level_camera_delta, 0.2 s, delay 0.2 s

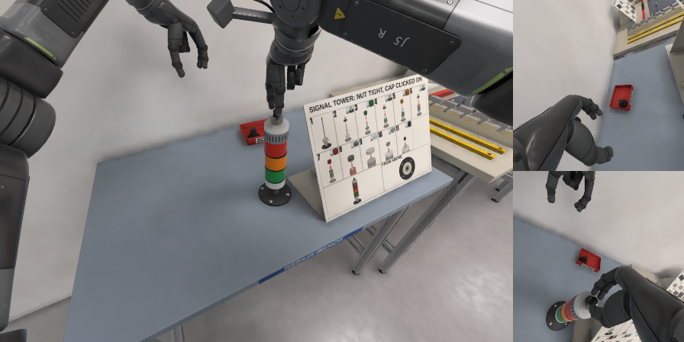R 35 189 410, 0 100 0, -6 0 100, 15, tips 15 32 124, 25 61 125, 7 62 125, -10 42 56, -22 41 52. L -168 143 553, 0 100 0, -47 0 -88, 60, tips 15 -9 124, 23 -84 126, 6 -84 125, -10 -40 66, -21 -39 59. Base. Head 13 31. Camera 467, -3 67 74, 100 4 0

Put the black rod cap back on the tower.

R524446467500500500531t500485500i499516501m500516500r500496507l501498507 L500500500500500500499t500500500i500500500m500500500r500500499l500500500 B500500500
